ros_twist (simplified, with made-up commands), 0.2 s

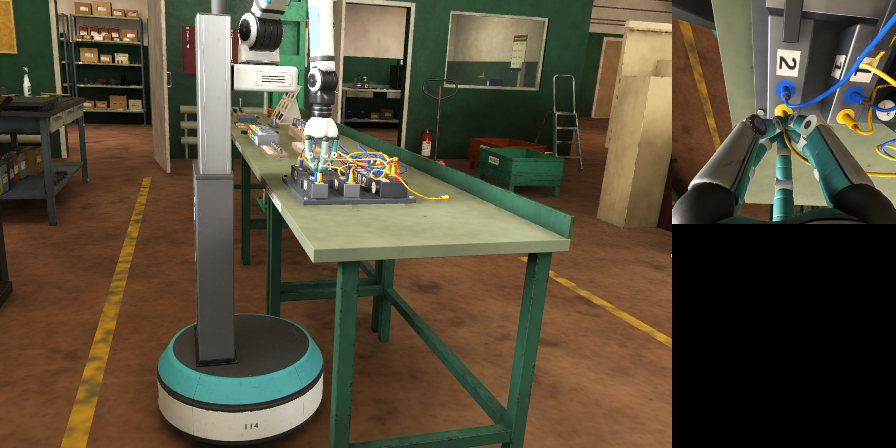R 201 -296 969, 0 0 -100, 65 -76 0, 3, tips 0 -10 147, 10 -4 148, 7 8 148, -5 6 148, -9 -3 148. Base. Camera -199 -1938 1259, 26 93 -26, 97 -26 4

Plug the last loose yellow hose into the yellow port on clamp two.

twist: {linear: {x: -0.002, y: 0.003, z: -0.039}, angular: {x: 0.00, y: 0.00, z: 0.00}}
gripper: {position: 0.000}
thumb: {thumb_x: 0.000, thumb_y: 0.000, thumb_z: 0.000}
index: {index_x: -0.025, index_y: 0.013, index_z: -0.010}
middle: {middle_x: 0.002, middle_y: 0.008, middle_z: 0.005}
ring: {ring_x: -0.005, ring_y: 0.011, ring_z: 0.002}
little: {little_x: 0.000, little_y: 0.000, little_z: 0.000}
cmd_vel: {linear: {x: 0.000, y: 0.000}, angular: {z: 0.00}}
